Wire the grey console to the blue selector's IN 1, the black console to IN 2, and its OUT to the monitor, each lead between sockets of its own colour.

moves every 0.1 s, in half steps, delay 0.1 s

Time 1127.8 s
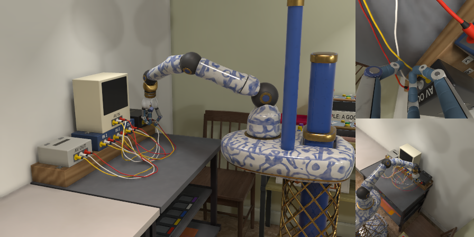C514 R463623724492598519408486535015t500466647i506499644m493499644e516539651

hold
hold
hold
R497496502499500506500
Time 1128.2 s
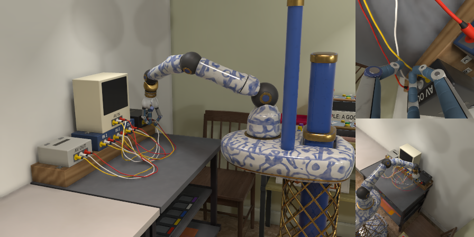C514 R463623724491598518407485535015t500466647i506499644m493498644e517539651

R495494503498498511500
R493496505499496520500
R492498506505496528500
R488498504508496529500
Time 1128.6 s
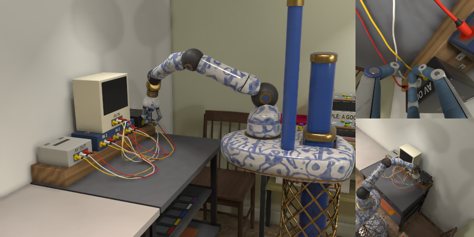C514 R461623724477596518410472533017t500465647i507497643m493496643e520533652

R485502506509498528500
R485504506510498529500
R485504506511498526500
R486502507507498514500
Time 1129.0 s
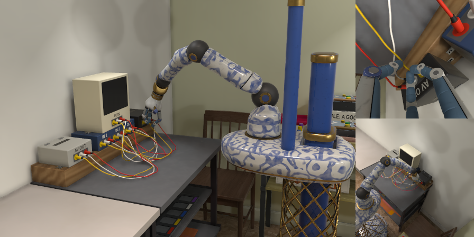C514 R459622725459588524417453529023t500463647i507492641m493491641e525525654

R489502505i489508497m509507498
R492502503499500498500i490506498m510506498
R497502499497500492500
R502500499495502486500
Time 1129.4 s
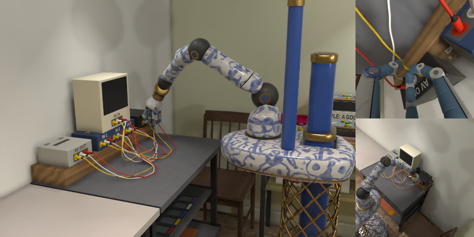C514 R459622725460589524416455529022t500463647i507493642m493492642e525526653

R505498497492502481500i490504497m510504497
R505498497490502478500
R508498497491502477500
R507500495494502485500
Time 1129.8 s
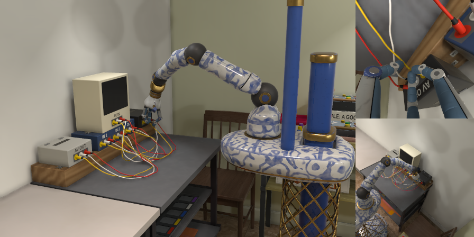C514 R461622724475595518410470533016t500466647i507498644m493498644e521531652

R505500497i490500495m510500495
Ri490500495
Ri490500495m511500495
Ri506503502m494503502
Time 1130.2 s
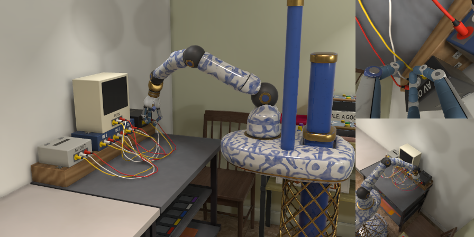C514 R461622724478596517410473533016t500466647i507501645m493500644e520532652

Ri509504502m491504502
Ri508503501m492503501
Ri506503501m494503501
Ri499502501m501502501
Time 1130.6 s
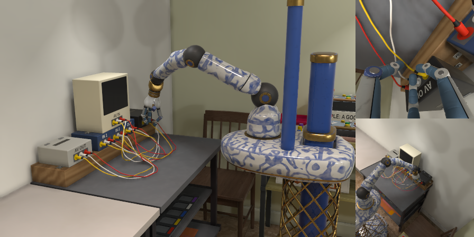C514 R462622724478596517410473533026t500466647i514504646m485503646e520532652

Ri497501501m504502501
Ri496501500
hold
hold
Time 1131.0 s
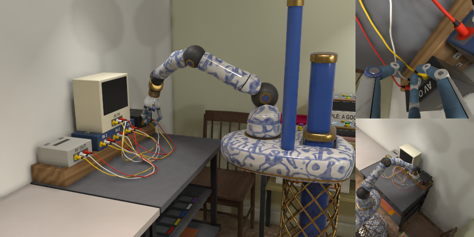C514 R462622724478596517410473533023t500466647i511506647m488505647e520532652

Ri499500500m502501499
Rm503501499
Rm504501499
Rm504501499
hold
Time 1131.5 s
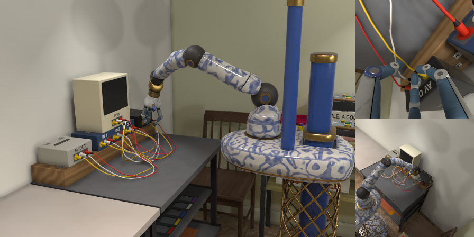C514 R462622724478596517410473533022t500466647i511506647m490506647e520532652

R503492498i499499500
R514474493i498499499
R530454487498500501500i499500500m501499500e520460479
R548438481497500502500m499499500e533442475
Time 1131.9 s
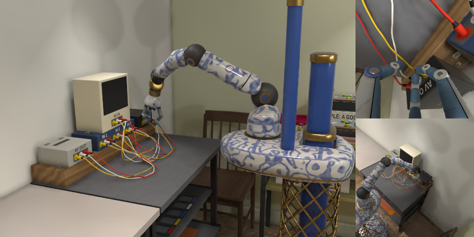C514 R464618723477596517410473533021t500466647i510505646m492507646e523527650

R542450483497500502500m498499501e532450480
R520478494
Rm498500500
Rm499500500
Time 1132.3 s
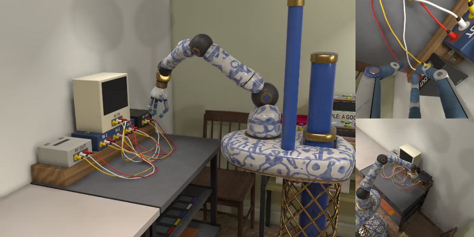C514 R470610720476596516410472534021t500466647i510506647m491506647e527521647

hold
R502496499
R511482495498500501500
R525462490
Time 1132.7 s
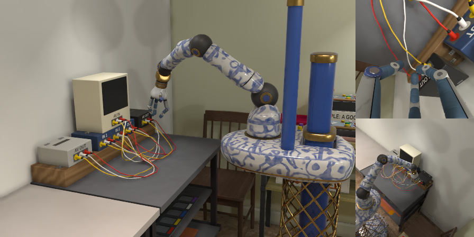C514 R471610720476596515410472534022t500466647i510506647m490506646e528519647

R542446483498500504500
R555440477
R562446474497500502500
R562452474495500503500
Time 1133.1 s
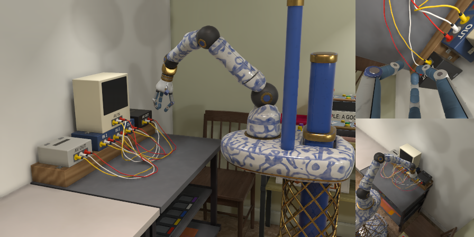C514 R480598716473595514411470534022t500466647i510506647m490506647e539507642

R556460476e552460481
R550468480496500501500e544470482
R537476484
R529482490
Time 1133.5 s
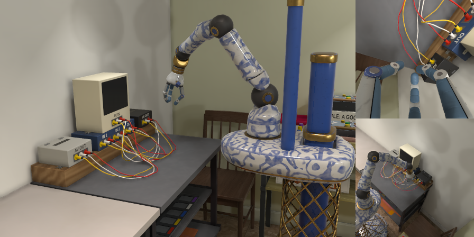C514 R492590711471595512412469535022t500466647i510506647m490506647e550500639

R517490493
R506496498500500500500
R500500500
hold
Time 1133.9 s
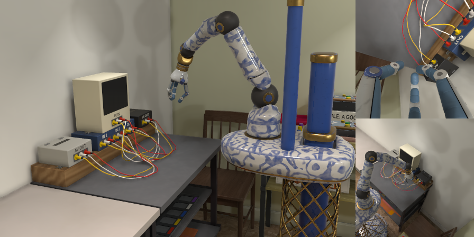C514 R495588710471595512412469535022t500466647i510506647m490506647e553498638

hold
Rt500481500i506503499m494504499
hold
Rt500483499i506503499m494504499
Rt500493499i507504500m492504500
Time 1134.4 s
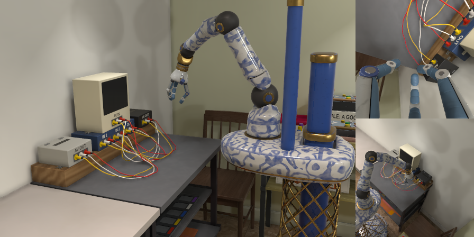C514 R495588710471595512411469535039t500450647i514508646m486508645e552498638

Ri508505501m491505501
Rt500499500i509505501m491505501
Ri509505501m490506501
Ri509505501m490506501
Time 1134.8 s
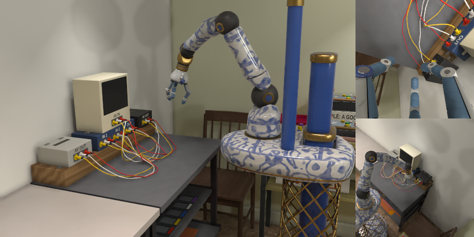C514 R495588710471595512411469535055t500446646i523513646m477514646e552498638

Ri510506500m490506500
Ri510506500m490506500
Ri510506500m492505500
Ri507504500
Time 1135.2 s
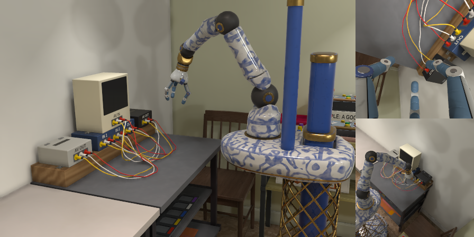C514 R495588710471595512411469535073t500445646i534519647m465520647e552498638

hold
hold
hold
hold
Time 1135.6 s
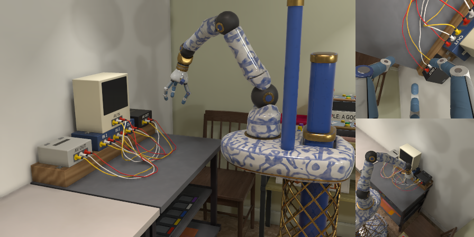C514 R495588710471595512411469535079t500445646i539522647m462522647e552498638

hold
hold
hold
hold
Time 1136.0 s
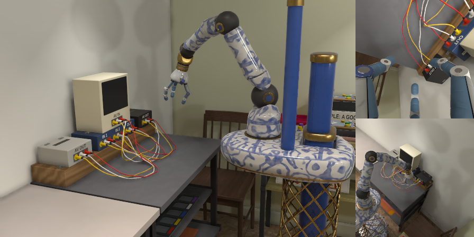C514 R495588710471595512411469535080t500445646i539522647m462523647e552498638

hold
hold
hold
hold
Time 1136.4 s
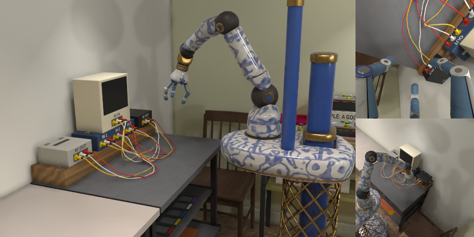C514 R495588710471595512411469535080t500445646i539522647m462522647e552498638

done
